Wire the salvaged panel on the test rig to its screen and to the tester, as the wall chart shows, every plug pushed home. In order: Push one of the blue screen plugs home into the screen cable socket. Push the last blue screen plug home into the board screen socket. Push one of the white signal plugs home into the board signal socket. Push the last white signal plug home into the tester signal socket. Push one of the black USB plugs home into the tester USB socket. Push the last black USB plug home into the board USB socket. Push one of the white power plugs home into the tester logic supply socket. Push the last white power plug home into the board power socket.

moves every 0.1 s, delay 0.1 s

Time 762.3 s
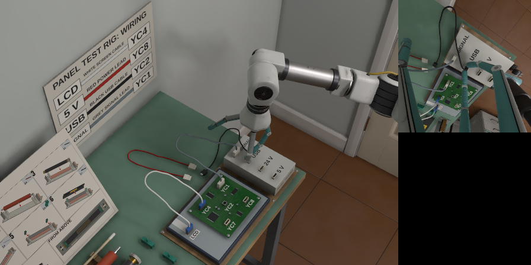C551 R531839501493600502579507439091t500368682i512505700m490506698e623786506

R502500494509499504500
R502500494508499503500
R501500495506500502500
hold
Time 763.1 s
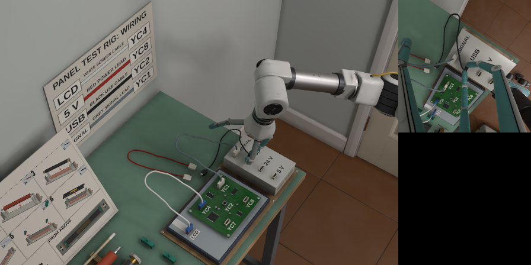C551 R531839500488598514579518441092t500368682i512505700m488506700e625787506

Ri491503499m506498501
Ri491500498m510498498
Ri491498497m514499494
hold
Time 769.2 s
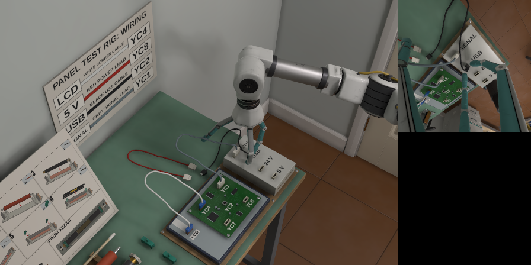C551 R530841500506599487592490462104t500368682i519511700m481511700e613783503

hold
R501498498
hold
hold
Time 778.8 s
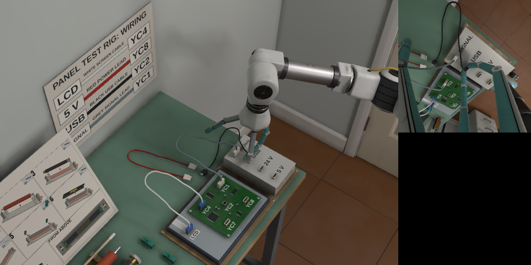C551 R530840501493600498585505447091t500368682i511508700m490503700e623783507

hold
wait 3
R501499498502499502500
R502499497503498504500
R503499496505498506500
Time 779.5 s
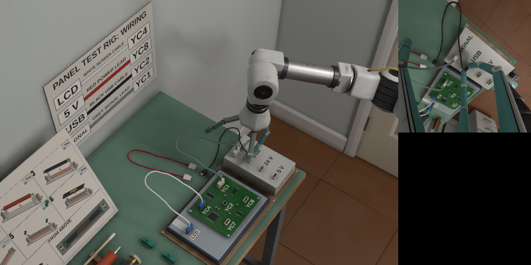C551 R530840501492600498585506447091t500368682i511508700m490503700e624783507

R504499496505497507500
R504500496506497507500
R504500496506498508500
R504500496506499508500
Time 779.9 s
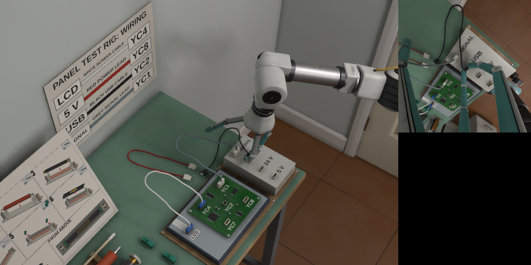C551 R531840501485599504585515450091t500368682i511508700m490503700e630784509

R504500496506500508500
R504500496505500508500
R503501496505500507500
hold
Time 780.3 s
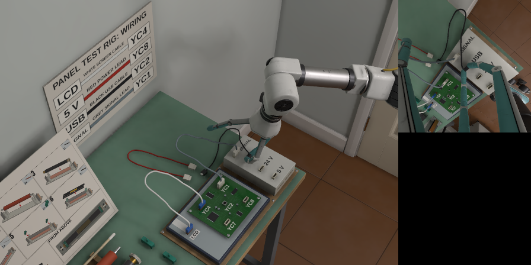C551 R531840501476597510584526452091t500368682i511508700m490503700e635785510

R501501497502500503500
R501500498
hold
hold
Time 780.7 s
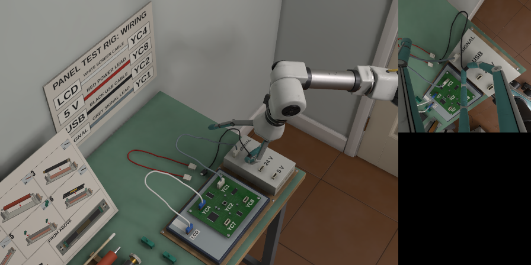C551 R531840500473595513583530453091t500368682i511507700m490503700e637785510

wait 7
R500501498
hold
hold
R500502498
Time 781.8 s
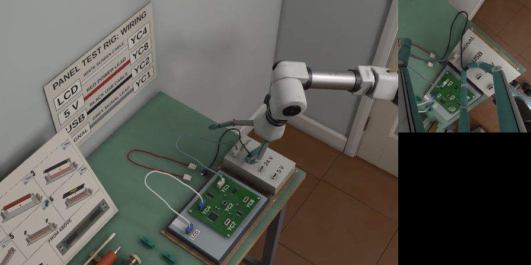C551 R531840500473595513583530453091t500368682i511507700m490503700e637785510

hold
hold
Ri498498499m501504500
Ri496496499m501506500
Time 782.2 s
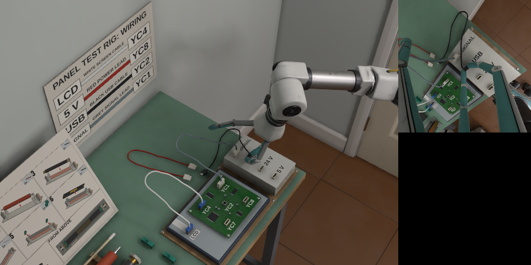C551 R531840500473595513583530453091t500368682i511507700m490503700e637785510

Ri494495498m502509500
R501501499i491496497m504509499
Ri489498497m506506498
Ri490502497m509499497
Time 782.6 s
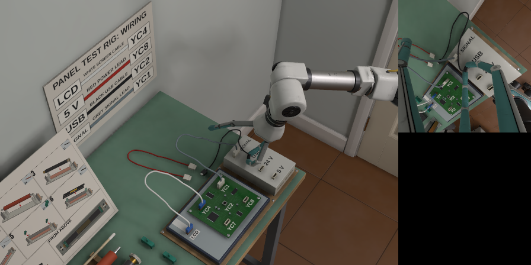C551 R531841500473595512583530453093t500368682i509502699m488512700e637785510

hold
hold
hold
Ri506509504m505485499
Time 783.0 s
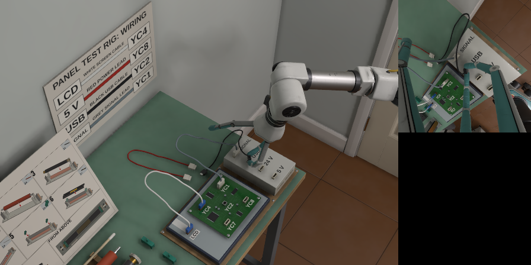C551 R532841500473595512583530453092t500368682i506501698m488514700e637785510

Ri508513505m507477498
Ri510517505m508473496
Ri504512502m511481494
Ri498498499m502503499
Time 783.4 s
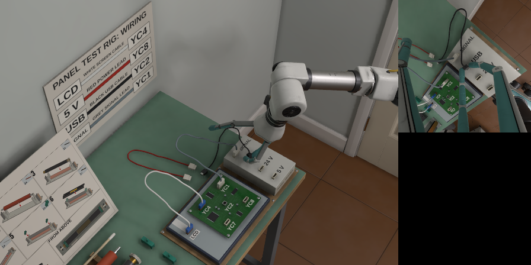C551 R532841500473595512583530453098t500368682i515516703m494489698e637785510

Ri494490497m497515502
Ri494489497m493518504
Ri496493498m495511502
Rm497505501
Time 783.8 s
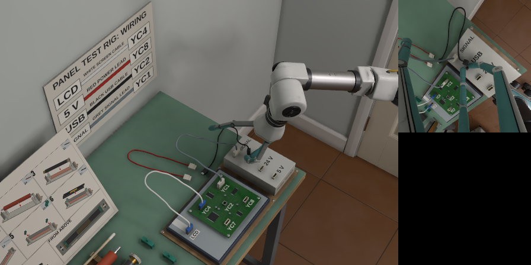C551 R532841500473595512583530453089t500368682i511507700m492502699e637785510

hold
hold
hold
hold
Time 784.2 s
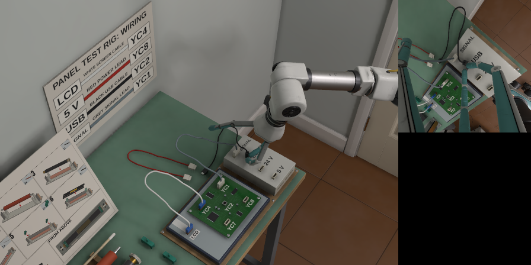C551 R532841500473595512583530453090t500368682i510506700m491505699e637785510

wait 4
R501498497
R502496496
R504489495
R504481495
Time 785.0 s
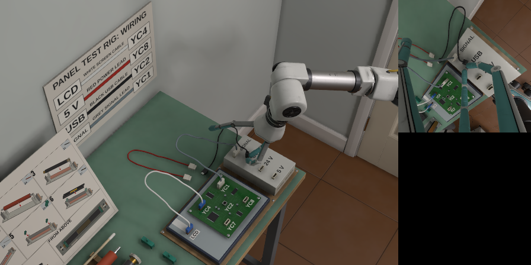C551 R532840500473595512583530453090t500368682i510506700m491505699e637785510

R504469496499500498500
R502458497498500495500
R501447498497499490500
R499440498495499487500
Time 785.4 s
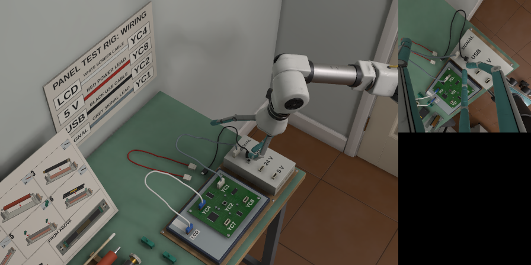C551 R533830499477597511584526452090t500368682i509506700m491505699e634781511

R499444498495499486500e465468497
R499453498496500488500e471467498
R500469499497500492500e483475499
R501483499
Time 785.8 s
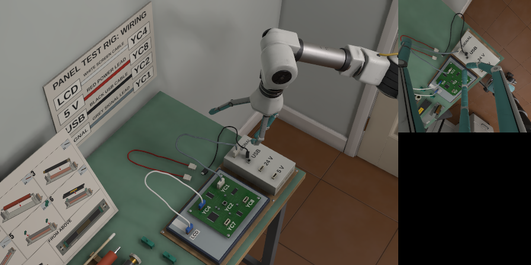C551 R533815499489599505587512452090t500368682i509505700m491505699e624771510

hold
hold
hold
Rt500502501i508504500m492505500
Rt500519511
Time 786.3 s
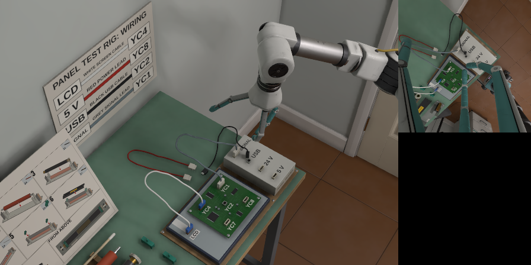C551 R534813499491599505587510452091t500369682i511506700m489506699e623770510

Rt500527515
Rt500524512
Rt500531512
Rt500532510
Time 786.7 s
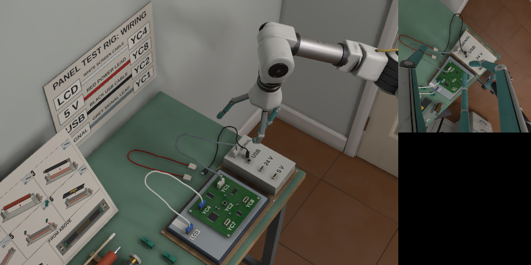C551 R534813499491599505587510452080t500401699i517510700m483510699e623770510

Rt500532508
Rt500533505
Rt500527502
Rt500521500
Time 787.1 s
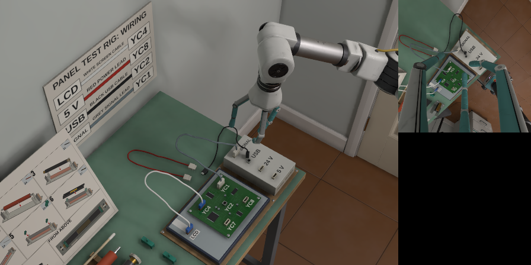C551 R534813499491599505587510452050t500445708i517510700m483510699e623770510

Rt500514498
Rt500512497
Rt500511496
Rt500511496
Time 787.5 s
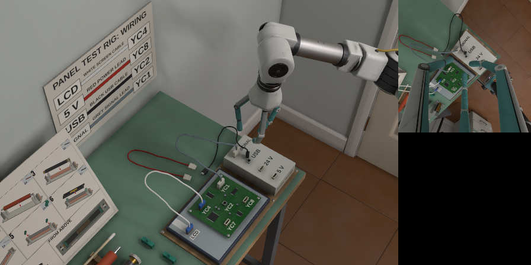C551 R534813499491599505587510452038t500463705i517510700m483510699e623770510

Rt500511495
R501499498t500509496 B501500500
R503499496 B503499500
R504499495 B505498500
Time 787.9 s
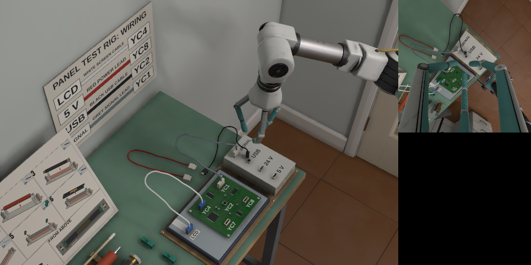C551 R534813499491599505587510452030t500475699i517510700m483510699e623770511

R506499493 B507498500
R509499492 B509498500
R510499489 B511497500
R511499487 B512496500
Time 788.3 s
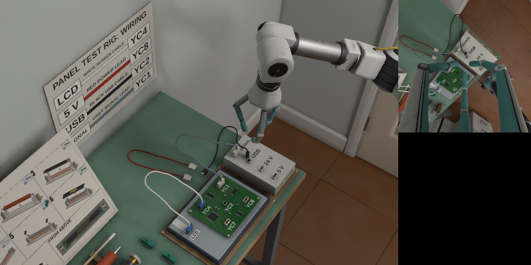C551 R533813499491599505587510452030t500475699i517510700m483510699e622770514

R513499487 B513496500
R514498486 B514496500
R515498485 B515495500
R515498483 B516495500
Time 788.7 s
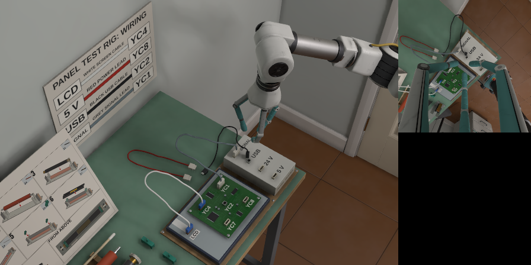C551 R533813500490599505587511452030t500475699i517510700m483510699e620771519

R516499483 B517495500
R516499483 B517495500
R516499483 B516495500
R516499484 B515496500
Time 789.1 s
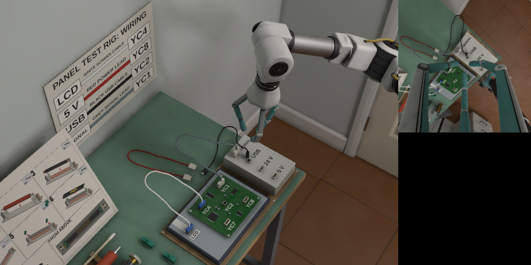C551 R532813500490599505587511452030t500475699i517510700m483510699e618771524

R515499484 B514496500
R514499485 B513496500
R512499486 B512496500
R512498488 B511497500
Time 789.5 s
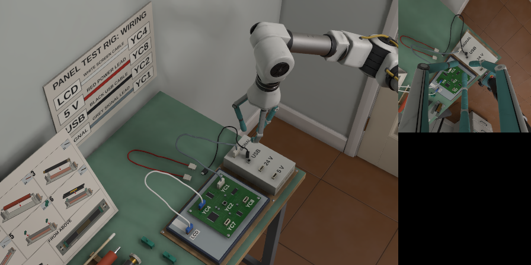C551 R533813499491599505587511452030t500475699i517510700m483510699e616772529

R510498490 B509497500
R508498491 B507498500
R506499493 B505499500
R504499494
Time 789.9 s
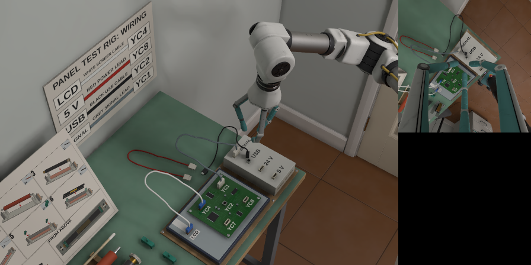C551 R533813499491599505587511452030t500475699i517510700m483510699e614772531

hold
hold
hold
hold
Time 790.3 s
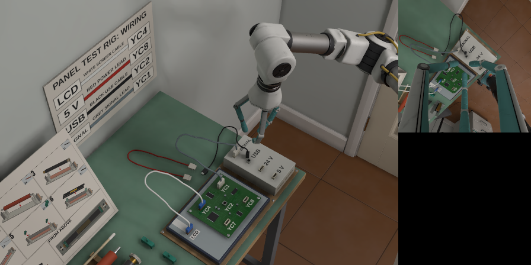C551 R533813499491599505587510452030t500475699i517510700m483510699e614772531

hold
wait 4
R500499499501496500500
R500499499501492500500e506493503
R500499500502485499500e506487504
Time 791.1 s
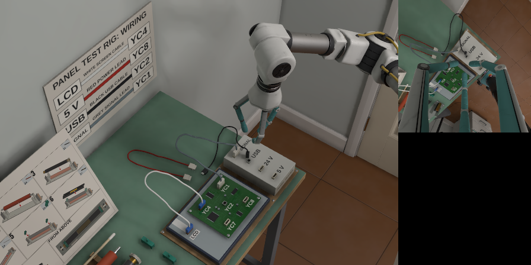C551 R533813499491599505588510454030t500475699i517510700m483510699e614772531

R500500500502481499500e508483505
R500500501502477499500e508482505
R499500501502476499500
R499500502502475499500
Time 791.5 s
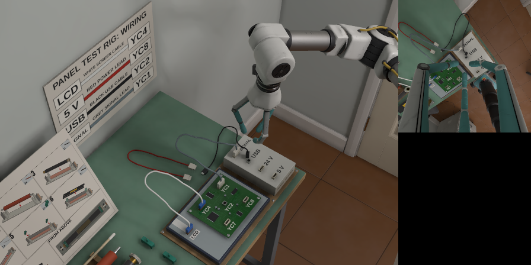C551 R533814499491599505596510475030t500475699i517510700m483510699e616767533

R499500501502475499500
R499500501502475499500
R499500501503475499500
R499500501503475499500
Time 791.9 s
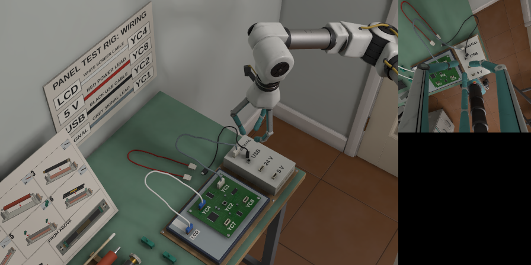C551 R533814500491599504600509502030t500475699i517510700m483510699e616766533

R499500501503475499500
R499500501502475499500
R499500501502475499500
R500500501502475499500
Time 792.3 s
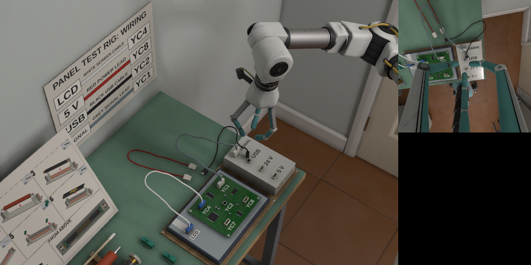C551 R532814501491599505595507529030t500475699i517510700m483510699e616766533

R500500501503475499500
R499500501503475499500
R499500501503475499500
R499501501502475499500
